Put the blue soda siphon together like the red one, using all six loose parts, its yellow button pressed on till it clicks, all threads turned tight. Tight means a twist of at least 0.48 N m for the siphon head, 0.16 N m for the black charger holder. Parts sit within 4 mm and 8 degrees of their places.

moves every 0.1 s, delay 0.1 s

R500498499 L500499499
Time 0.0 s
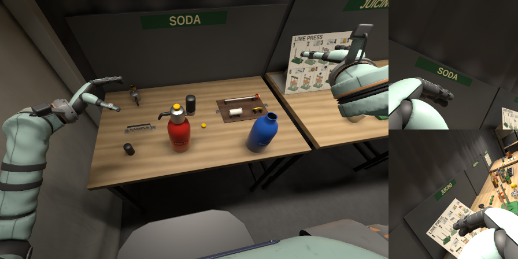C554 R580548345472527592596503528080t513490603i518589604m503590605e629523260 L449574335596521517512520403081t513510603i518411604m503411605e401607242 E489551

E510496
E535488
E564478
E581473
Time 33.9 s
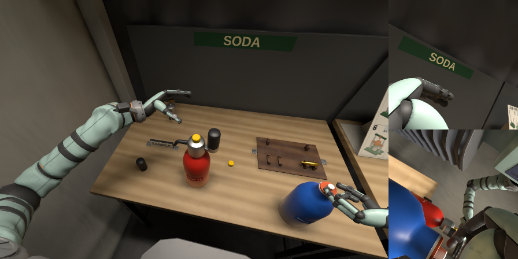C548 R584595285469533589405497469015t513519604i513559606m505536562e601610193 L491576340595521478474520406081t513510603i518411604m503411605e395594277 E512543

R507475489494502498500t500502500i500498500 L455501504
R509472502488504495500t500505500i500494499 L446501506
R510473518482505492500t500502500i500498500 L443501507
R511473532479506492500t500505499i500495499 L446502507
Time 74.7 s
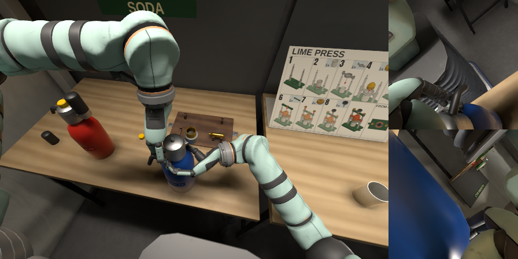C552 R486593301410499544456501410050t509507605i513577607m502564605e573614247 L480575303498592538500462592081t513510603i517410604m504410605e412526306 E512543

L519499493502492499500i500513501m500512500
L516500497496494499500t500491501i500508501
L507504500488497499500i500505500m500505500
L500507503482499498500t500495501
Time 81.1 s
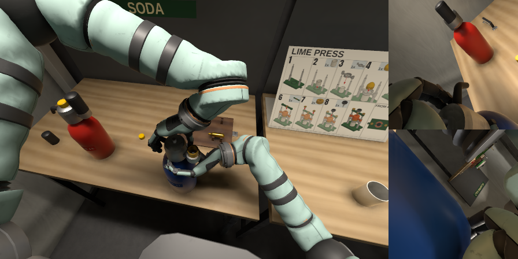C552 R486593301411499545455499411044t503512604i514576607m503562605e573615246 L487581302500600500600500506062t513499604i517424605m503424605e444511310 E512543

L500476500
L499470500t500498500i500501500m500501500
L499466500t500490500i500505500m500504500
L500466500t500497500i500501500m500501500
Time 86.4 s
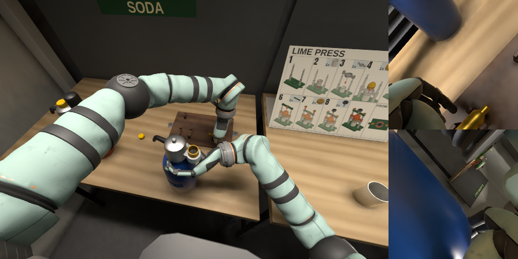C552 R486593301410499544456500410056t504506604i514582606m502568605e575614247 L521627343508592539519460590024t513487605i513437605m506463562e466553312 E512543

R499499499t507487499i504507498m501518500 L499501500t500498500i500505500
Rt505488499i504508498m500515500 L499499499t500496500
Rt504492499i502503499m500507500 Lt500495500i500505500
Ri500499500 Lt500495500i500505500
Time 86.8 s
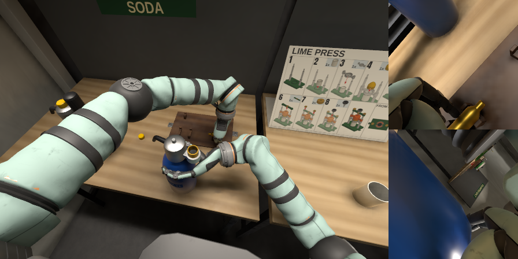C552 R486593301410499544456500410080t510493604i518589604m503587605e575613247 L521628343508591540519460590020t513485605i513441605m506463562e466554312 E512543

Ri499498501 Lt500495500i500505500
Lt499495500i500506500
Lt499495500i500505500
Lt500495500
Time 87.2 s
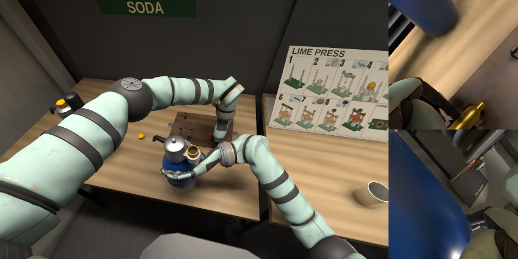C552 R486593301410499544456500410080t512490603i518589604m503589605e575614247 L521628343508591540519459589011t513479605i513447606m506463562e466554312 E512543

Lt500495500i500500499
hold
Lt500496498i501507498
Lt501492497i502512497m500500498
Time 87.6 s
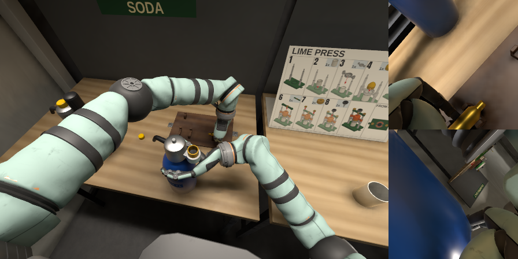C552 R486593301410499544456500410080t512490603i518589604m503589605e575614247 L521628343508591540519459589007t513475605i513447605m506463562e466554312 E512543

Lt501490497i502515496m500500497
Lt501489497i502513496
Ri500501500 Lm500500497
hold
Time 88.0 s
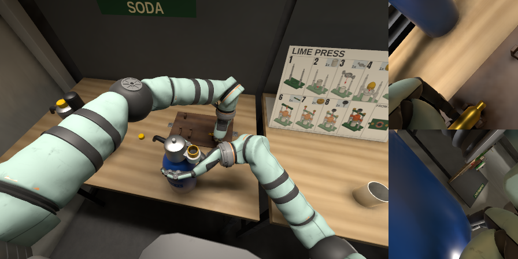C552 R486593301410499544456500410080t512490603i518589604m503589605e575614247 L521628343508591540519460590006t513475604i513450605m506463559e466554312 E512543

Li502511496m500500497
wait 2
Lm500500498
Ri501500500
hold
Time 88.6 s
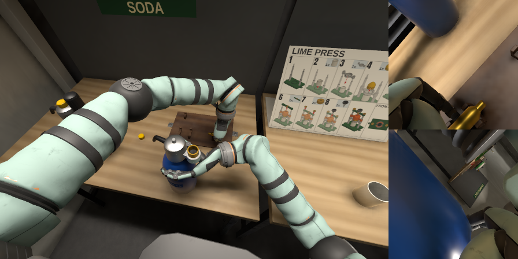C552 R486593301410499544456500410080t512490603i518589604m503589605e575614247 L521628343508591540519459589006t513475604i513450605m506463555e466554312 E512543

Lm500500498
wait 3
Ri500501499
hold
hold
Ri500502499
R500499500
Ri500503499
hold
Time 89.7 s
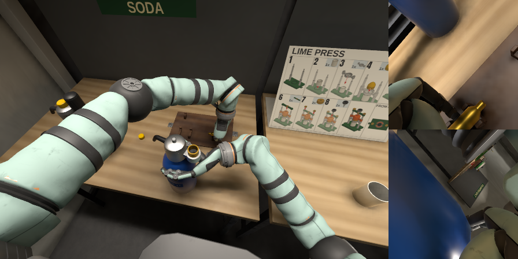C552 R486593301410499544456500410080t512490603i518588605m503589605e575614247 L521628343508591540519459589006t513475604i513450605m506463553e466554312 E512543

hold
Ri500501500
Ri500499500
hold
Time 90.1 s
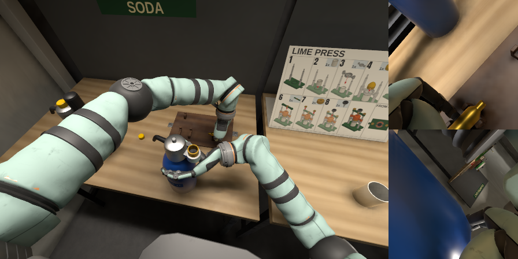C552 R486593301410499544456500410080t512490603i518590604m503589605e575613247 L521628343508591540519460590006t513475604i513450605m506463553e466554312 E512543

hold
hold
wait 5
R501499498
R506501496
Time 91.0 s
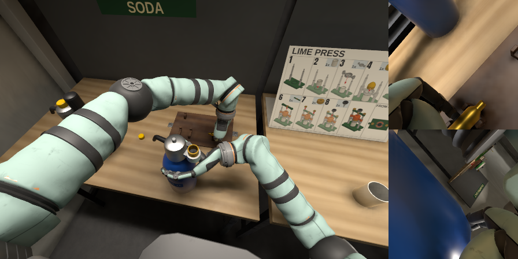C552 R486593301410499544456500410080t512490603i518589604m503589605e575613247 L521628343508591540519460590006t513475604i513450605m506463553e466554312 E512543

R513503492499500499500
R522497488497501497500
R529487486495503494500
R527470488490505488500
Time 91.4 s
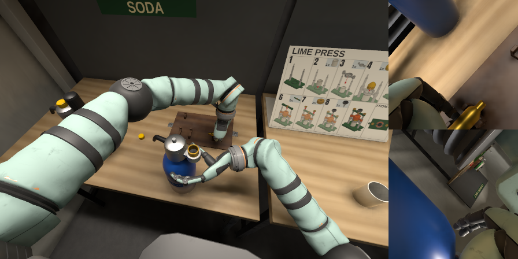C552 R496592297412506546454499411080t512490603i518589604m503589605e584613243 L521628343508591540519460590006t513475604i513450605m506463553e466554312 E512543

R521455493484508483500
R515447497482510480500
R512445500481511478500
R513448503481512478500
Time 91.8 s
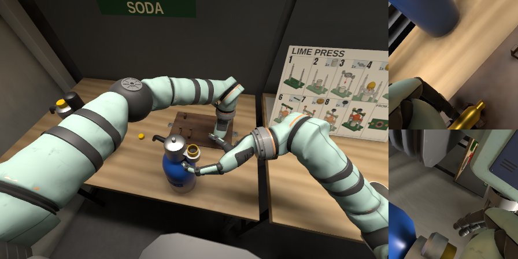C552 R503574295423538552442493419080t513490603i518589604m503589605e598598255 L521628343508591540519460590006t513475604i513450605m506463553e466554312 E512543

R516453506481512478500
R522460509481513477500
R529467513481514476500
R537480516481515476500
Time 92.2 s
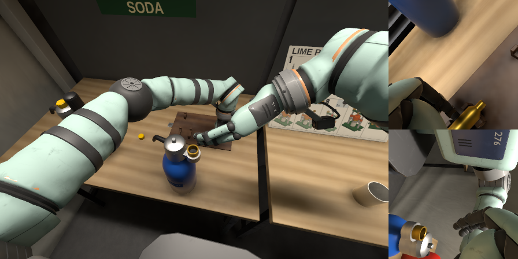C552 R516556299459579546423497436080t513490603i518589604m503589605e610552272 L521628343508591540519459589006t513475604i513450605m506463553e466554312 E512543

R543495518482516476500
R544513518486514480500
R541529517489512484500 Lt502489497m500499499
R536542515492510489500
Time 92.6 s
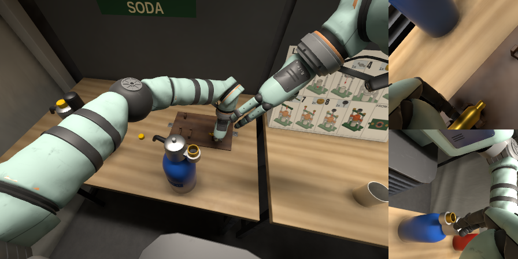C552 R536561307493595531412509454080t513490603i518589604m503589605e614539268 L521628343508591540519459589006t513475604i513450605m506463553e466554312 E512543

R530548513496507493500
R525551510498505496500
R521550507500504498500
R516543505502503501500
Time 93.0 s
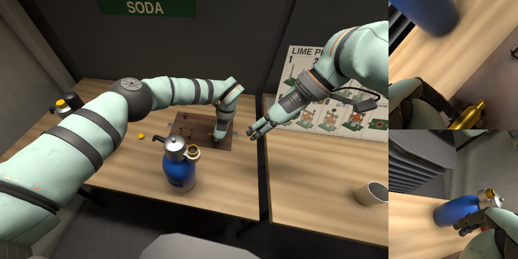C552 R548583312502596527409513461080t513490603i518589604m503589605e618550263 L521628343508591540519460589007t513475604i513450605m506462553e465554312 E512543

R511533503504502503500
R507520501504501503500
R503508500504500503500
hold
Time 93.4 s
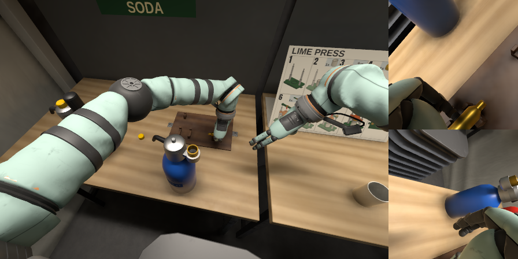C552 R552594313499595531408510463080t513490603i518589604m503589605e620558258 L521628343508591540519459589007t513475604i513450605m506462553e465554312 E512543

hold
hold
hold
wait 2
R497499499
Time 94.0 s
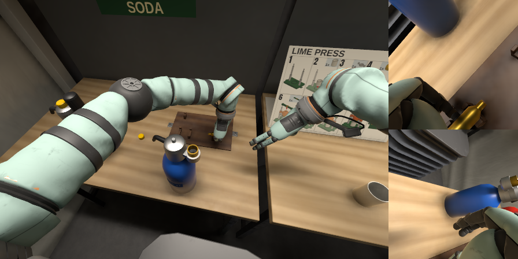C552 R552594314498595532408510463080t513490603i518589604m503589605e621559257 L521628343508591540519460589007t513475604i513450605m506462553e466554312 E512543

hold
hold
R498498499500500501500
hold
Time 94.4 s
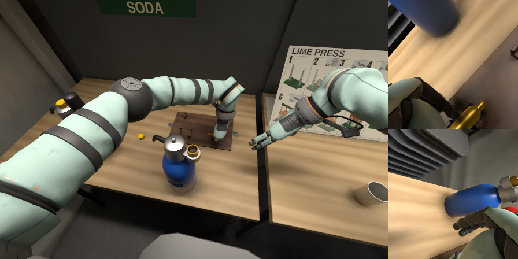C552 R551594313498595532408510463080t513490603i518589604m503589605e621559258 L521628343508591540519460589007t513475604i513450605m506462553e466554312 E512543

hold
hold
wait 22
L499483499
L499468499
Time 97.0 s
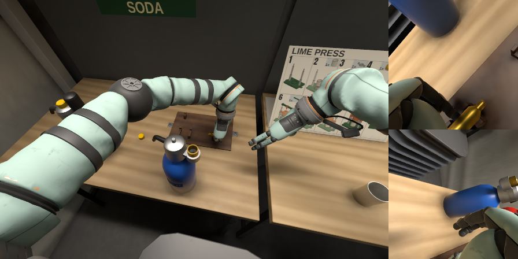C552 R551594313497595532407509463080t513490603i518589604m503589605e621559257 L521627343508591540519460590007t513475604i513450605m506462553e465552312 E512543

L499463499
L498465499
L498478499
hold
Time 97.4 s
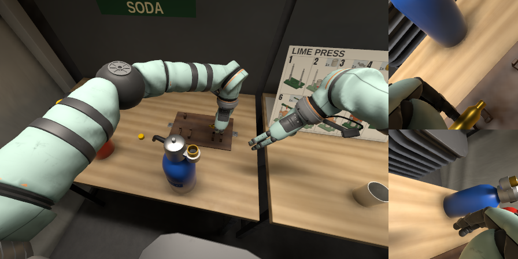C552 R551594313497595532407509463080t513490603i518589604m503589605e621559257 L521613343508591540519459589007t513475604i513450605m506462553e463544313 E512543

hold
hold
hold
B497500500
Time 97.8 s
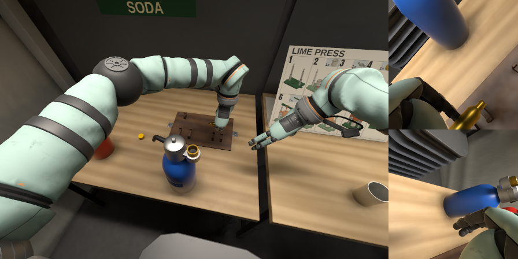C552 R551594313497595532407509463080t513490603i518589604m503589605e621559257 L521612343508591540519460590007t513475604i513450605m506462553e463544313 E512543

B486500500
B472501500
B461501501
B460501501
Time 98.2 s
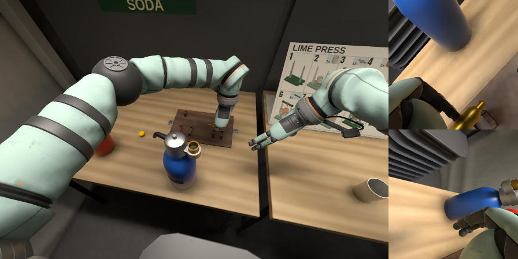C552 R551594312496595531408509463080t513490603i518589604m503589605e620558254 L520613342508592539519460590007t513475604i513450605m506462553e461543310 E512543

B468501500
B483500500
hold
Lt500488497
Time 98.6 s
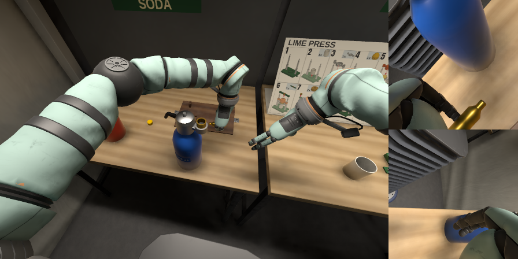C551 R552593315497594533407510463080t513490603i518589604m503589605e622560262 L521611345508591541519458589007t513475604i513450605m506462553e464544317 E512543

hold
hold
hold
hold
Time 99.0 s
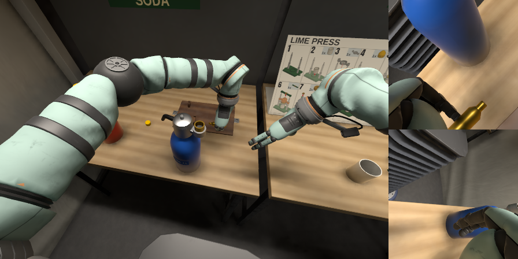C552 R551594313497595532408509463080t513490603i518589604m503589605e621559256 L521612343508591540519460590007t513475605i513450605m506462553e462543312 E512543

hold
hold
hold
hold
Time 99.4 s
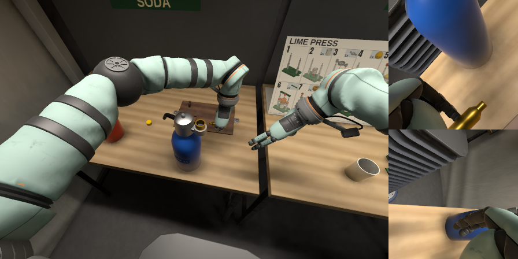C552 R551594314497595532407509463080t513490603i518589604m503589605e621559258 L521612343508591540519460589007t513475605i513450605m506462553e463544313 E512543

L498496498
L498491497500500498500
L498484498499501496500
L497470498497502493500
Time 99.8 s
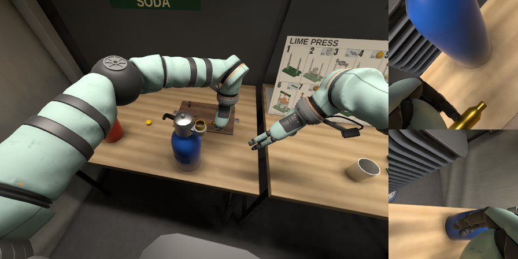C552 R551594313497595532407509463080t513490603i518589604m503589605e621559258 L521610343510591539518459590007t513475605i513450605m506462553e461542314 E512543

L496457498495502490500
L495447497494503487500
L494442496493504485500
L493441494492504484500
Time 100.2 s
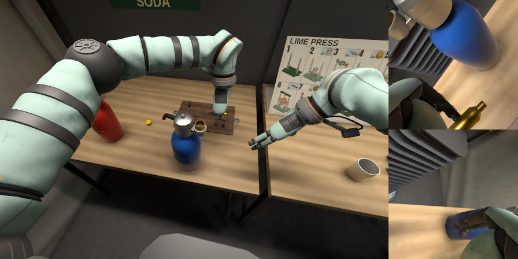C552 R551594313497595532407509463080t513490603i518589604m503589605e621559257 L520591342527591532515463592007t513475605i513450605m506462553e450533315 E512543

L492441493492504482500
L490442491491504479500
L488446488489505476500
L484456483487507472500
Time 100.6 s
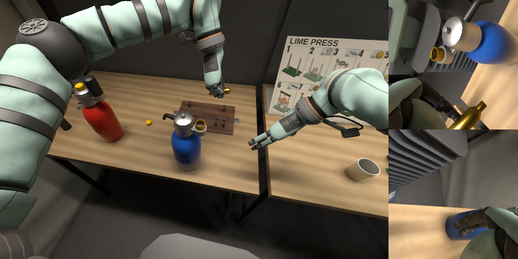C552 R551594313497595532407509463080t513490603i518589604m503589605e621559257 L518568339550584521512470594007t513475605i513450605m506462553e440528314 E512543

L482467479486507470500
L480479476486507469500
L479489474486507469500
L479495472486507469500
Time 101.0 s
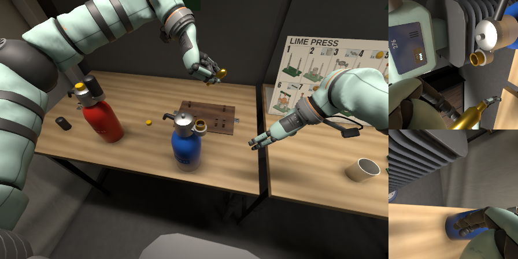C552 R551594313497595532407509463080t513490603i518589604m503589605e621559257 L512552330582557500511483598007t512475605i513450605m506462553e422536312 E512543

L480500470486507469500
L482506473488507473500
L485513477490506479500t502488497i501510497
L491520484493504486500
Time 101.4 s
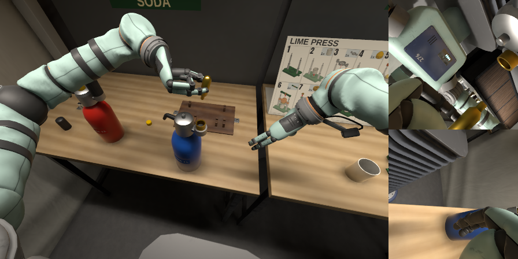C552 R551594313497595532407509463080t513490603i518589604m503589605e621559257 L504551317598515484516495599007t512475605i513450605m506462553e409554306 E512543

L496523491497502493500
L499519496499501497500
L500513498
L500506498
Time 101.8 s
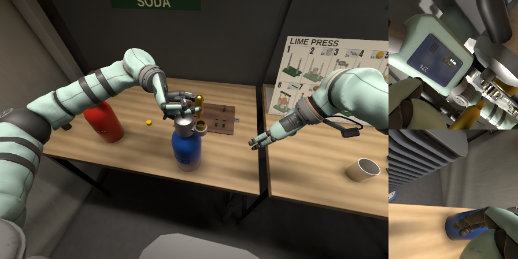C552 R551594314497595532407509463080t513490603i518589604m503589605e621559257 L501560313598500480520499598006t513474605i513449606m506462553e406565302 E512543

hold
hold
Li502512496
hold
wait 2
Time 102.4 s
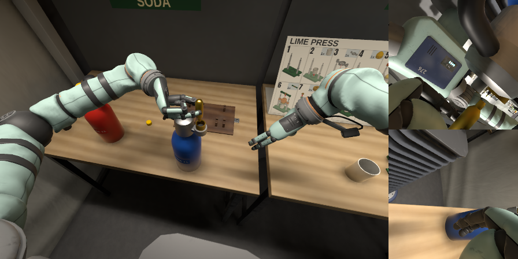C552 R551594314497595532407509463080t513490603i518589604m503589605e621559257 L501561313598500480520499598006t513474605i513449606m506462553e406565301 E512543

L500498498
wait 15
L502500501
L503502503501500500500
L502504502t500489496
L500506500
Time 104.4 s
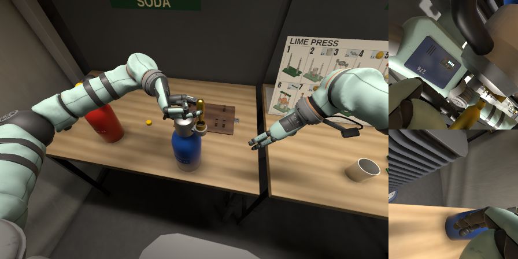C552 R551594314497595532407509463080t513490603i518589604m503589605e621559258 L502562314598500480520499598006t513474605i513449606m506462553e407566302 E512543

L499508498
L500510498
L500511499
L500511499
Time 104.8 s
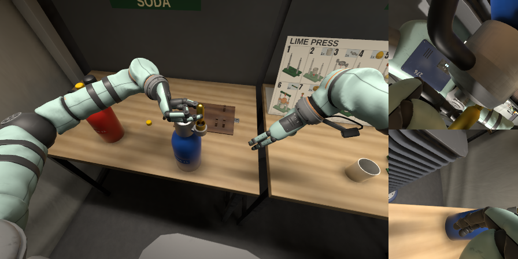C552 R551594314497595532407509463080t513490603i518589604m503589605e621559258 L502567314598500480520499598006t513474604i513449606m506462553e407568302 E512543

L500511499
L500510499
hold
L499500498501500501500
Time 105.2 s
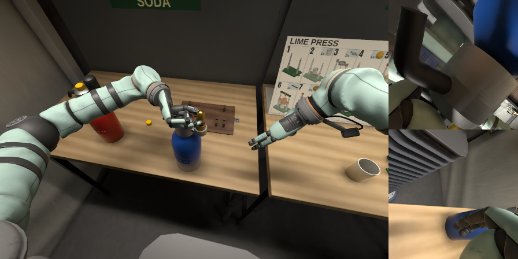C552 R551594314497595532407509463080t513490603i518589604m503589605e621559258 L502571314598500480520499598006t513474604i513449606m506462553e407570301 E512543

hold
L500499499
hold
hold
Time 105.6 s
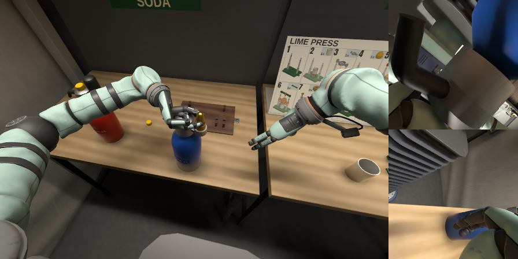C552 R551594314497595532407509463080t513490603i518589604m503589605e621559258 L502572314598501480520498598006t512474604i513449606m506462553e407569301 E512543

hold
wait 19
Lt502490497
hold
hold
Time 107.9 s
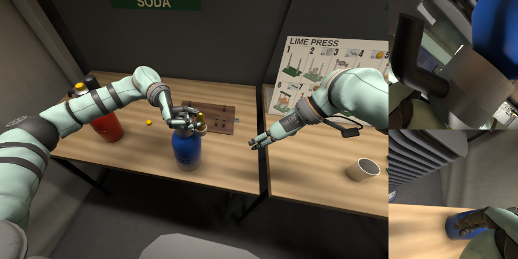C552 R551594314497595532407509463080t513490603i518589604m503589605e621559258 L502572314598501480520498598006t513474604i513449606m506462553e407569301 E512543

hold
hold
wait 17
Lt500490498i502513496
R498499498 Lt500493499i501508498
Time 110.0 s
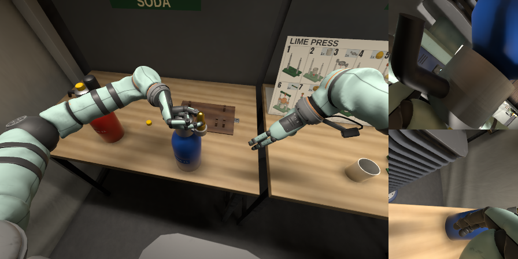C552 R551594314497595532407509463080t513490603i518589604m503589605e621559258 L502572314598501480520498598006t513474604i513449606m506462553e407569301 E512543

R493498497503498502500 Lt500498500i500502500
R487497495506495505500 Lt500500499i500499500
R479497492512492509500 Lt500501499
R472496490517490513500 Lt500501499i500499499
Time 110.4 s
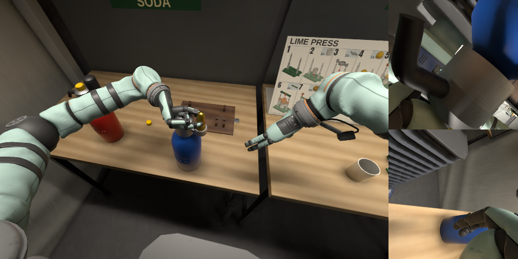C552 R545593312487590541410506458080t513490603i518589604m503589605e621563256 L502572314598501480520498598009t513476604i513448606m506462552e407569301 E512543

R470496489521488517500 Lt501502500i500498500
R469496489523487520500 L498498499t501507500i500491499m500500502
R470497489524487521500 L493494501t500512501i500489500m500501504
R471498490524488521500 L488487502498499501500m500500505
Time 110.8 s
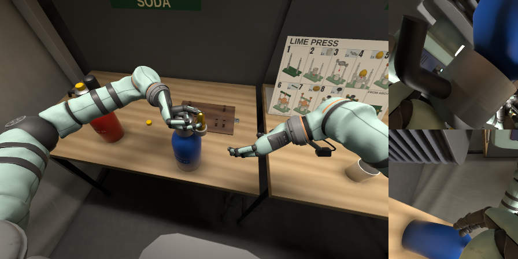C552 R531591308455565562419499442080t513490603i518589604m503589605e618581248 L501571314598501480520498598018t513482604i513441605m506462554e406569301 E512543

R469499490524489521500 L485477501494496504500t500504500i500496500m499500505
R467499492524490521500 L486466499490492508500i500498500m499500505
R465500495523491520500 L493451497485488512500t500505500i500493500
R464503500520492517500 L500440496481484514500t500511500i500488500m500501503
